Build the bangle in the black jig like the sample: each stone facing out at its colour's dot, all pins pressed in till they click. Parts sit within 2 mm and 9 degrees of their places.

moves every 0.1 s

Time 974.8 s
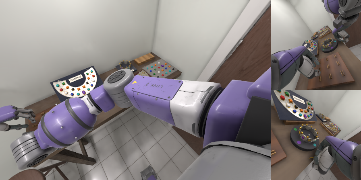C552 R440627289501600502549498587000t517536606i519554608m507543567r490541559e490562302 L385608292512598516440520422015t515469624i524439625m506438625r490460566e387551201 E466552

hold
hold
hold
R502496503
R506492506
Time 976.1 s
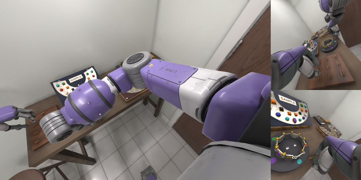C552 R454622304501600501543499590000t517536606i519554608m507543567r490541559e504557318 L385609293512598516440520422015t515469624i524439625m506438625r490460566e387552201 E466552

R512501524499491500500
R509501524500490500500
R508501526500490500500e519486514
R506501526499491500500
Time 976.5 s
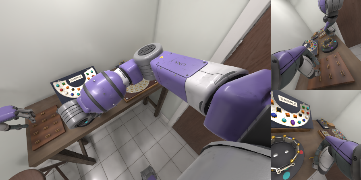C552 R458623314501600500531499595000t517536606i519554608m507543567r490541559e512552324 L385609292512598516440520422015t515469624i524439625m506438625r490460566e387552201 E466552

R505501527499492500500
R506502527500492500500
R506504525500494500500
R505506524500496501500
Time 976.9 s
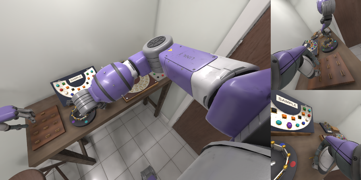C552 R460624325501600500520500598000t517536606i519554608m507543567r490541559e520549327 L385608292512598516440520422015t515469624i524439625m506438625r490460566e387552201 E466552

R503508517
R502508510
R501506503
hold
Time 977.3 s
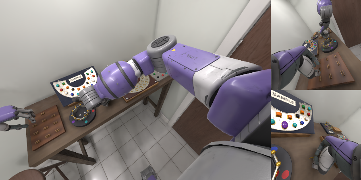C552 R461627330500600499519501598000t517536606i519554608m507543567r490541559e522550328 L385608292512598516440520422015t515469624i524439625m506438625r490460566e387551201 E466552

hold
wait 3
R499501499
hold
R500502500
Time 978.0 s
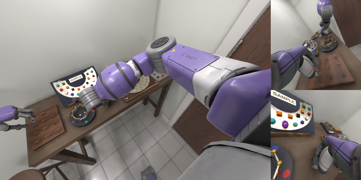C552 R461627329500600500519500598000t517536606i519554608m507543567r490541559e522550328 L385608292512598516440520422015t515469624i524439625m506438625r490460566e387551201 E466552

R500503500
R500503500
R500502500
hold
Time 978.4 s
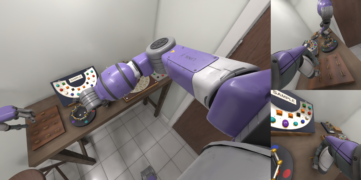C552 R461628329500600500519500598000t517536606i519554608m507543567r490541559e522550327 L385608292512598516440520422015t515469624i524439625m506438625r490460566e387551201 E466552

R500501500
R500501500
hold
R500500500
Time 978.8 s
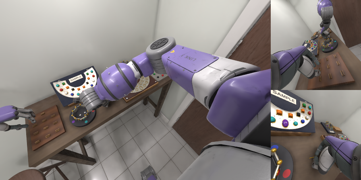C552 R461628330500600500519500598000t517536606i519554607m507543567r490541559e522551327 L385608293512598516440520422015t515469624i524439625m506438625r490460566e387552201 E466552

hold
hold
hold
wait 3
Rt500501500i500499500
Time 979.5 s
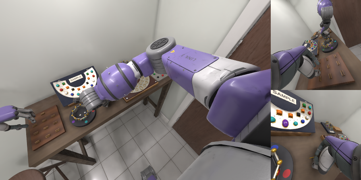C552 R461628330500600500519500598000t517536606i519554607m507543567r490541559e522551327 L385608292512598516440520422015t515469624i524439625m506438625r490460566e387551201 E466552

Rt500499500i500501500
Rt500498500i500502500
Rt500497500i500503500
Rt500496501i499503500
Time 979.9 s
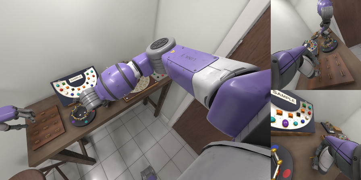C552 R461628330500600500519500598000t517534606i519556607m507543567r490541559e522551327 L385608292512598516440520422015t515469624i524439625m506438625r490460566e387551201 E466552

Rt500496500i499504500
Rt500498500
hold
Rt500501500
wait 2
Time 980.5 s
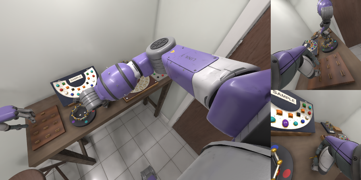C552 R461628330500600500519500598004t517532606i518559607m507543567r490541559e522551327 L385608292512598516440520422015t515469624i524439625m506438625r490460566e387551201 E466552

R500497500
R501490500
R502484500i500502500m500500502r500500502
R502481500m500500504r500499504
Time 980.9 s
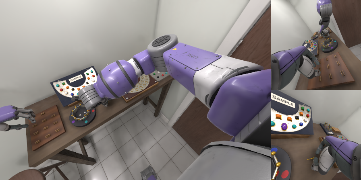C552 R462624329500600500519500598004t517532606i518561607m507543568r490541560e523549328 L385608292512598516440520422015t515469624i524439625m506438625r490460566e387551201 E466552

R503482499500500499500m499500505r500499505
R503485499m499500504r500499504
R502490499m500500503
R501495500
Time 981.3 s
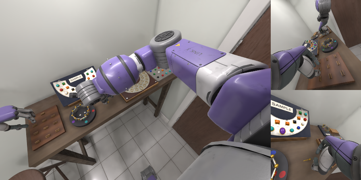C552 R463618329500600500519500598005t517532606i518562608m506543573r490540565e524546329 L385608292512598516440520422015t515469624i524439625m506438625r490460566e387552201 E466552

Rr500500501
R500500500
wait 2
R503494495500498500500 L501490500
R505488491501494500500 L503480499500498500500
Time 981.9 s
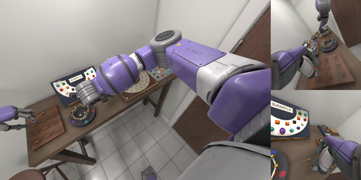C552 R463617329501600500518500598005t517532606i518562608m507543574r490540566e525546329 L386607292512598516440520422015t515469624i524439625m506438625r490460566e387551200 E466552

R504486492502483500500e512485506 L508473498499491501500
R502489496503472500500e518481507 L513475496498483502500
R499491500503465500500e524481507 L517481495497478502500
R497494502503463500500e528484506 L518488495497476501500
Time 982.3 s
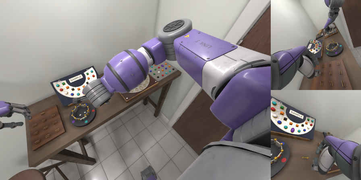C552 R464612327500600504484496599005t517532606i518562608m507543574r490540566e531539332 L390598291506599515457516411015t515469624i524439625m506438625r490460566e386544192 E466552

R496497504502463501500e530486504 L519494496497474500500
R496498504502462502500e533486503 L519495496497473500500
R497498504502463503500e533487501 L517496496497474500500
R497499504502463503500e532487500 L517498496496473500500
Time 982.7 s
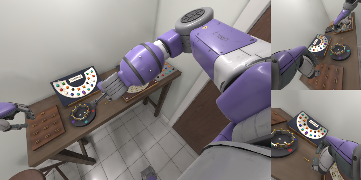C552 R462611328496600506436493577005t517532606i518562608m507543574r490540566e544533333 L397596289501599512491512401015t515469624i524439625m506438625r490460566e386540186 E466552

R497499505502463503500 L515498497496473499500
R496500505502463503500 L515498498496473499500
R497500505501463503500 L515498497497474499500
R497500505500462503500e498474500 L517497497497473499500
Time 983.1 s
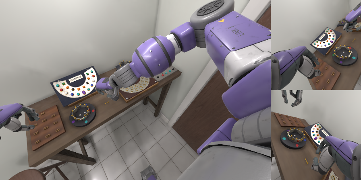C552 R460611330489599505407488534005t517532606i518562608m507543574r490540566e552528333 L403595287498600506528506404015t515469624i524439625m506438625r490460566e386543190 E466552

R496499506500463504500e482466500 L517497496497474499500
R495499506500463504500 L519497496497474498500
R495498506499465504500e466476498 L520497495497477498500
R496499505498465504500e470493499 L522498494497480498500
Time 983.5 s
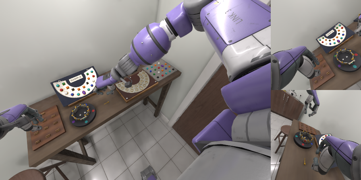C552 R458611332483598498403483484005t517532606i518562608m507543574r490540566e542517333 L411594286499600502559502419015t515469624i524439625m506438625r490460566e386547200 E466552

R496499505498464503500e476508500 L519497495498486499500
R496501505498464502500e478524502 L515499496499493500500
R494500506498465502500e477531501 L508499498499498500500
R494500507497468501500e474535498
